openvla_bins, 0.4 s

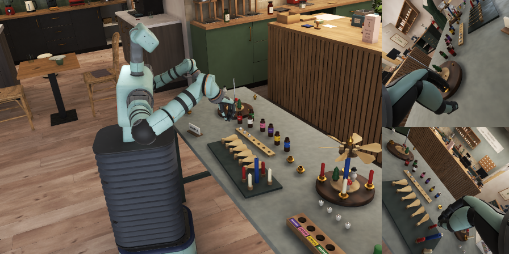R 148 -37 1423, 9 89 46, 86 -30 41, 0, tips 12 36 104, 18 44 105, 3 41 105. L 87 -209 2179, 11 89 45, -88 -12 47, 34, tips 13 -16 105, 17 -62 106, 3 -63 105. Base. Camera 928, -10 -89 -45

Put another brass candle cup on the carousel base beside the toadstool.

128 128 128 128 128 128 0 128 128 128 128 128 128 128 128 128 67 157 127 131 138 136 107 128 128 128 128 128 128 128 128 128 128 128 128
